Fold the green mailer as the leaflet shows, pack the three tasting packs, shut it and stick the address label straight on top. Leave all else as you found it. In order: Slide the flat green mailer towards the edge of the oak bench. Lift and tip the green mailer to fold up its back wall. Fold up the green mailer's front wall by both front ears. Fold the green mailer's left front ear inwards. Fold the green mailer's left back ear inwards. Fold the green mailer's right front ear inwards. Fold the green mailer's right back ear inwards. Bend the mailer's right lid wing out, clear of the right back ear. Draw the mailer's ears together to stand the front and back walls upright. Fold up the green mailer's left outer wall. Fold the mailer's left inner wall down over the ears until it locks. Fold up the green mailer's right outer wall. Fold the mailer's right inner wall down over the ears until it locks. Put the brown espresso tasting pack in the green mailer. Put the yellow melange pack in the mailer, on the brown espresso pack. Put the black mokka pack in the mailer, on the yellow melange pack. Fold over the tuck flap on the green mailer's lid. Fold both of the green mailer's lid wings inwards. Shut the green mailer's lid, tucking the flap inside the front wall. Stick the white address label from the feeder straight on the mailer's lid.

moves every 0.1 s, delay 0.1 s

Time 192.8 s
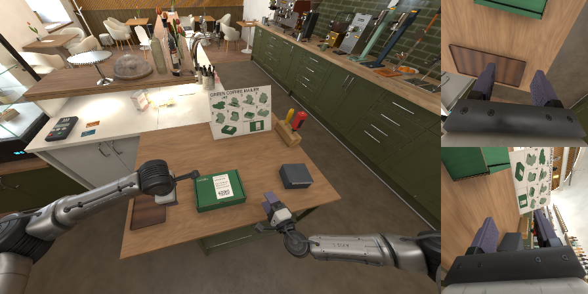C549 R551653312469517593496401517060e634604255 L456632307497598517521517404060e385597264 E496549

L500500500
hold
hold
hold
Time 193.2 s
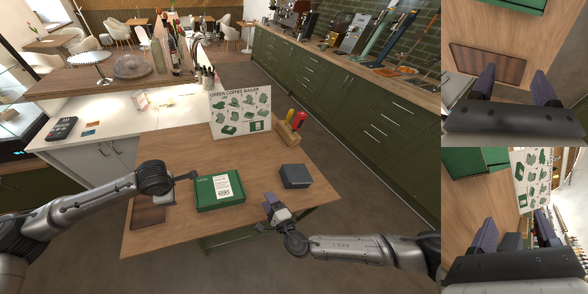C549 R551653313469517593496401517060e634604255 L456632307496599517521517404060e385596263 E496549

hold
hold
hold
hold
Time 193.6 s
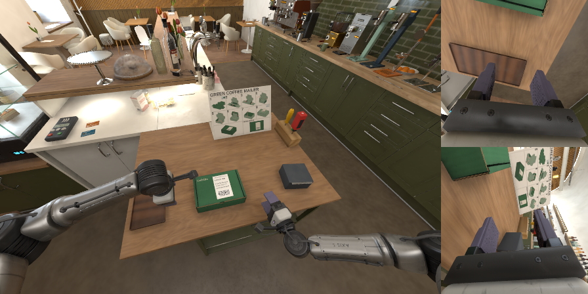C549 R551653313469517593496401517060e634604255 L456632307496599517521517404060e385596263 E496549

done
